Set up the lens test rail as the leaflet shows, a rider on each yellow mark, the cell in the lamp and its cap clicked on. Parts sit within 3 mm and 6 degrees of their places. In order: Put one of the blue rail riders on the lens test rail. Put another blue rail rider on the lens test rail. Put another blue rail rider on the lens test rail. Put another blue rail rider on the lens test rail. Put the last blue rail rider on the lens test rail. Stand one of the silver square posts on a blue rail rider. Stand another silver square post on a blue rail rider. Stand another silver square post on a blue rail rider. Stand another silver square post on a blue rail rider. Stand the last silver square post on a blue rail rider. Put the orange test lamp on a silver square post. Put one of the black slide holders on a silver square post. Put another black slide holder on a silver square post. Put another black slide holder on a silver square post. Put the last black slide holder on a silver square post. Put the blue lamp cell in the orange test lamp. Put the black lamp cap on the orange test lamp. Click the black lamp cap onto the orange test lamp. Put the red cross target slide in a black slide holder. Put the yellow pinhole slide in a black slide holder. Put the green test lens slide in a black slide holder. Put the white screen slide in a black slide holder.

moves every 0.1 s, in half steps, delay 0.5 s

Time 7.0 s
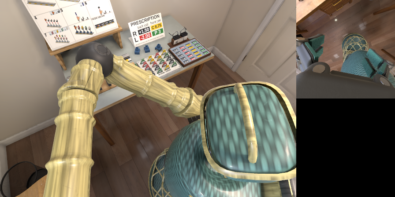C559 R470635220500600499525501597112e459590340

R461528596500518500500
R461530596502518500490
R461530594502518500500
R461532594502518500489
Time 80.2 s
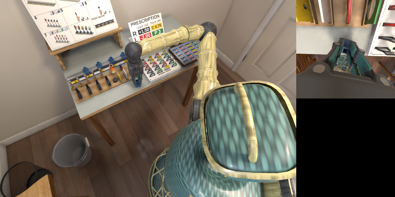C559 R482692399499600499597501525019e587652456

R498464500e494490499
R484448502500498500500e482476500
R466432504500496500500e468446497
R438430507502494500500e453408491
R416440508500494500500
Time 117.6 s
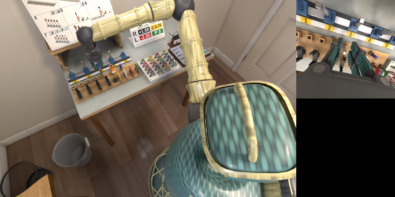C559 R422678417492599512587501549025e542607443

hold
hold
hold
hold
hold
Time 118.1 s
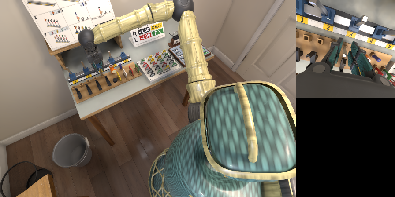C559 R422681417492599512587501549025e542609444

R500488500
R500474500
R500460498
R502454501
R521458526
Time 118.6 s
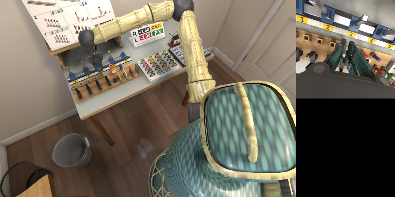C559 R423681417492599511587501549009e542609444

R540470554
R553480574
R556488577
R558492577501500498500
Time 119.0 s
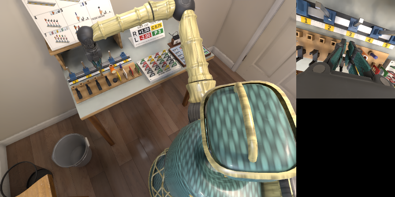C559 R423675417492599512587502549009e542607443

R558492579
R558494579
R556494579
R553494574
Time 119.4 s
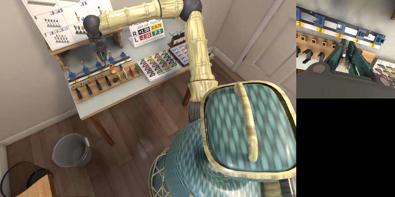C559 R431669429491599511587502549009e552611446

R548494564e537560516
R536496547e524552513
R521500528
R509498510
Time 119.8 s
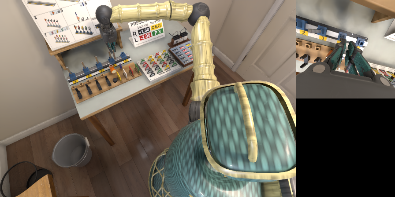C559 R444668446492599511587502549009e566621451

R502494500
R499494496
hold
hold
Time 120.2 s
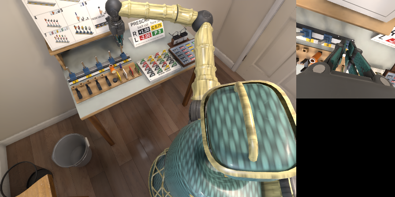C559 R453667459492599511587502549009e575634455

hold
hold
hold
hold
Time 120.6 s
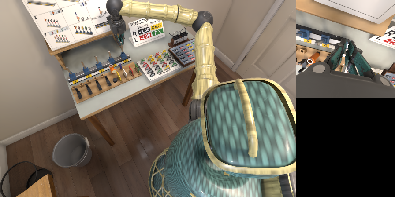C559 R454667460492599512587501549009e576634455

hold
R500498498
hold
hold
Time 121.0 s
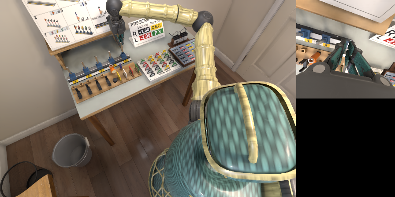C559 R453666460492599512587501549009e576634455

R499506496
R500512498498500500500
R500518500
R500520500
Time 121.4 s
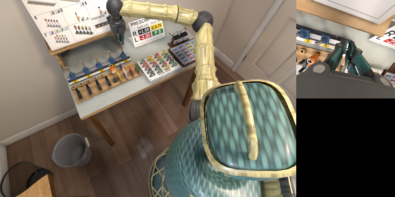C559 R454667461492599512587501549009e576635455

R501524498
R501526498
R500522498
R500512498
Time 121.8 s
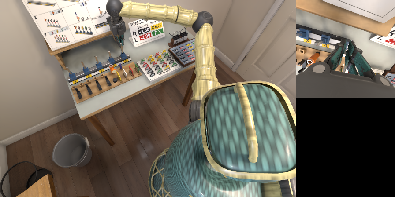C559 R453669460492599511587501549009e576635455

hold
hold
R500502498500500500513
hold
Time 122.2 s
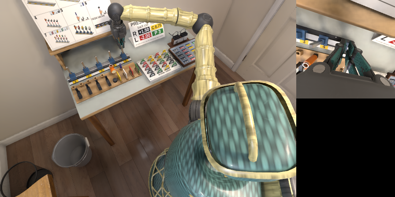C559 R454674460492599511587501549009e577638455

hold
hold
hold
hold
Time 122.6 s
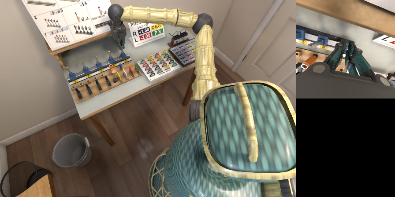C559 R453675460492599511587502549009e577639456

hold
hold
R501496498
hold
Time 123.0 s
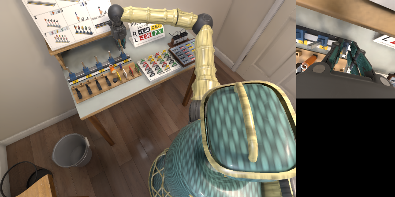C559 R453676460492599511587502549022e577639456

hold
hold
hold
hold
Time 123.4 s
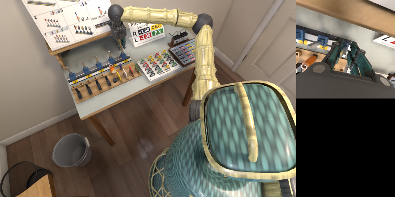C559 R453676460492599511587502549022e577639456

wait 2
R500486498
R500476498
R500472498
R499476496500502500505
R497476488500514500500
R494478477498528500510
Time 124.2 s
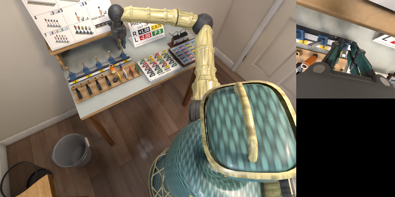C559 R454675460492599511587502549022e577639456

R493486469496534499500
R494494465496536499506
R494498465498536499500
R494500466498536500505
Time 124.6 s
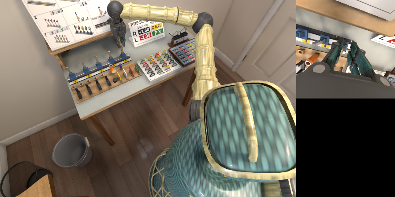C559 R454670460492599511587502549022e576637455

R492502467496536501500
R493502469496536501506
R494502468496534501500
R494504468496534501506
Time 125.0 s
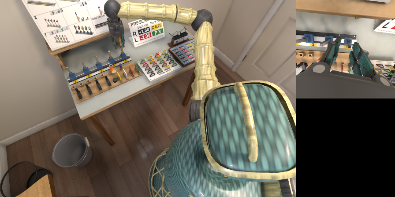C559 R452668454495599510596502527038e574632454

R493504471496536501500
R493504469498536500505
R494504468499534502500
R495504470497534503505
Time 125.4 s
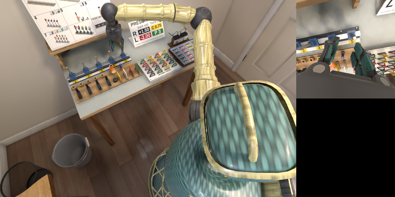C559 R451668447497600509600503500048e571628453

R493504471497536503500
R493506469497536503500
R494506468499536502500
R494506468499536502500
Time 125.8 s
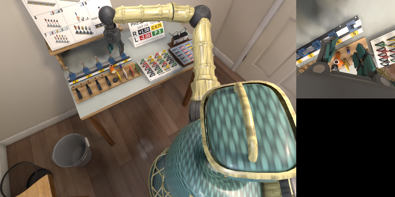C559 R449669441499600507596503473058e569625452

R493506469499534502500
R492506467499534502500
R492506467499536502500
R494508466499534502500
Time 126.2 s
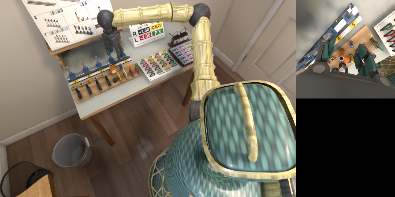C559 R448671434498600505586504448063e567623452

R495508470499528502500
R494506475499522502500
R496502484499514502500
hold
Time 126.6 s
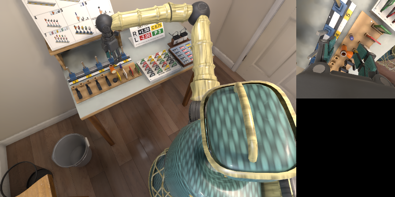C559 R447672428498600505569505428063e565619451

hold
R500500498500500500500
hold
R500498498
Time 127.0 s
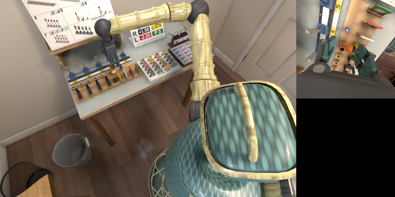C559 R445674422497600504551505414063e563617450

hold
hold
R502510500
R502520501502500501500
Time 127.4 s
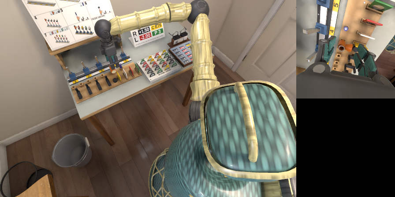C559 R445674421497600504549505413063e563617450

R500526502
R500526500
R500528500
R500526500
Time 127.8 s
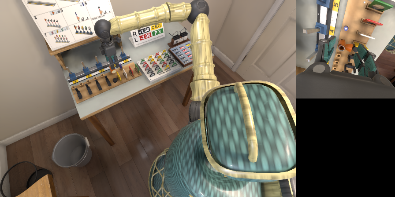C559 R445674421497600504549505413063e563616449

R500518500
R500510498
hold
hold
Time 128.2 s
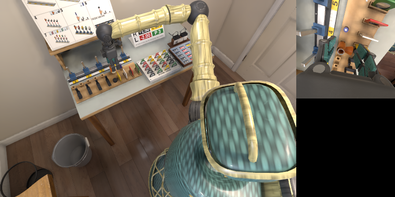C559 R445680421496600505549506413063e564618450

R502498500500500500460
R502498500500500500460
R500498498500500500460
R500500498500500500460
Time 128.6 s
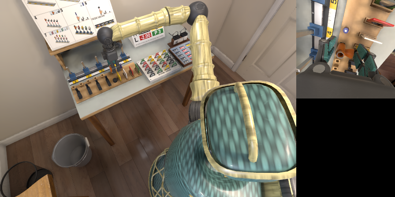C559 R445684421496600505549506413063e563620451

R500500498500500500490
R500500498500500500490
R500500498500500500490
hold
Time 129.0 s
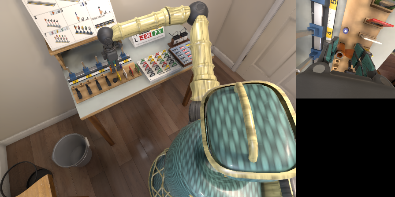C559 R445684421496600505549506413048e563620451

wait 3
R500488498
R500474498
R500462498
R498456499500496500500
R483452498500484500500
R467452498500472500500
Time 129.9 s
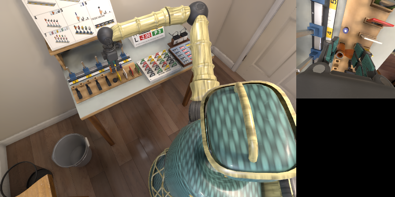C559 R445684421496600505549506413048e563620451

R453460495500466498500
R445468495500464498500
R443474495500464500500
R446480497500464500500
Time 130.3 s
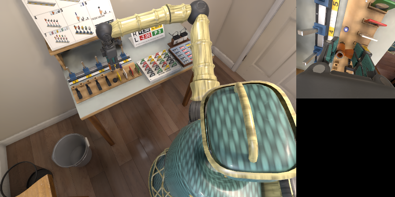C559 R445677421496600505550506413048e564618450

R448482496500464500500
R446484497500464500500
R446484497500464500500
R448486496500464500500
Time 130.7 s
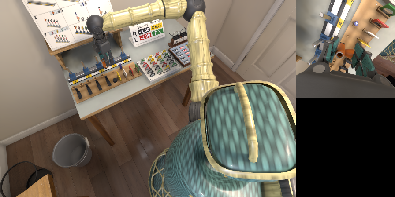C559 R436668420496600503569505428048e555610446

R450486496500464500500
R448486496500464500500
R448488496500464500500
R448488496500464500500
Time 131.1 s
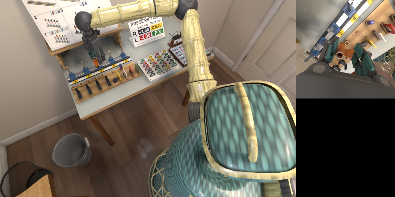C559 R424664420496600502586504449048e544606443

R448488496500464500500
R447490494500464500500
R445490495500464500500
R443488495500464500500
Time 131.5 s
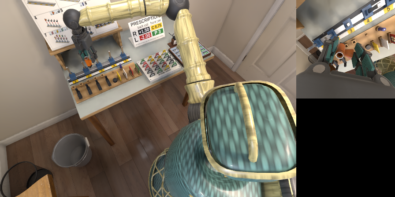C559 R413661419497600501597503474048e533604439

R443490495502464500500
R441490496502464500500
R439488496500464500500
R439490496500466500500
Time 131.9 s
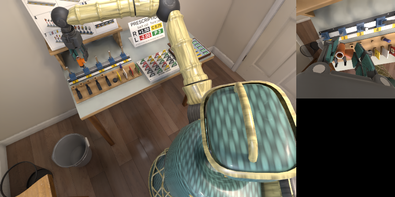C559 R401659418498600500600502502048e522604435

R450494496502472500500
R466496496502482501500
R483496498500490502500
hold
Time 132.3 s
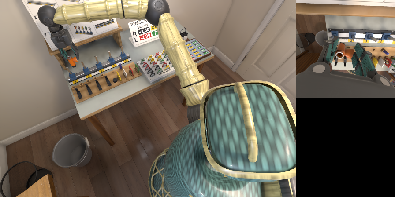C559 R388657418499600500596502529048e509604430

R500498500
hold
hold
hold
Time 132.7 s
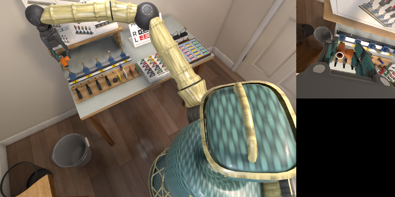C559 R378656417499600500588501548048e498606424

hold
R500506498
R500512500
R500518500
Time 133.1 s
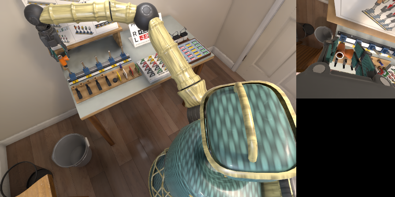C559 R377655417499600499587501549048e498606424

R502518500498500500500
R501518498
R501518498
R500514498
R500508500
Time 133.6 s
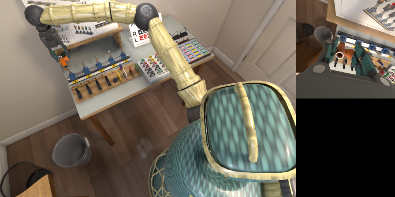C559 R377657417499600500587501549048e498607424

hold
R501500498
hold
hold
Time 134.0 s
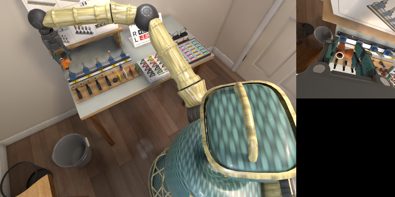C559 R377661417499600499587502549048e498608425

R500502498500500500519
hold
hold
R500498500
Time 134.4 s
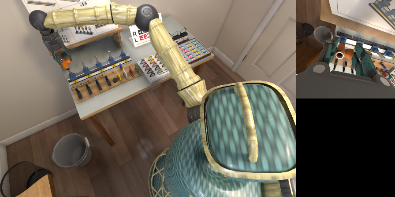C559 R377662417498600499587502549048e498609426

hold
hold
hold
hold
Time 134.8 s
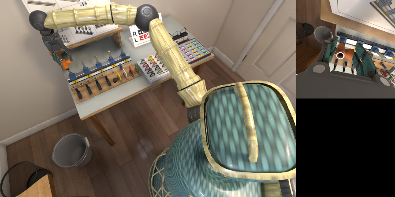C559 R377663417498600499587502549062e498609426

hold
hold
R500488498
R501476498
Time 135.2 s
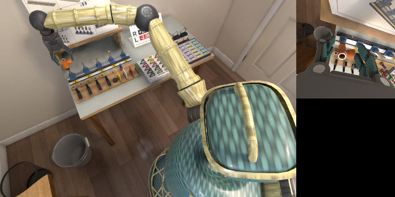C559 R377662417498600499587502549068e498609426

R501466498
R503464495502500500492
R510470475
R523482449500500500481
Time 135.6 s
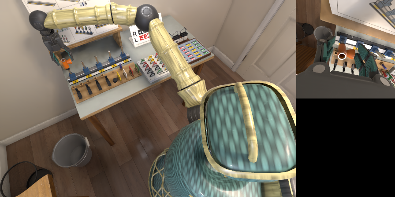C559 R377662417498600499587502549068e498609426

R532506428
R536530419500500500485
R536548417
R536552417500500498492
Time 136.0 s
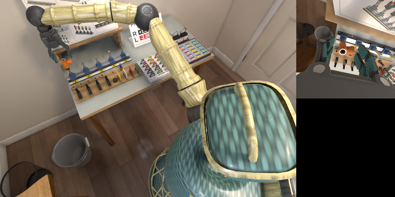C559 R377656417498600499587502549067e498607424

R537554421
R535558422500500498500
R532560428
R528556436
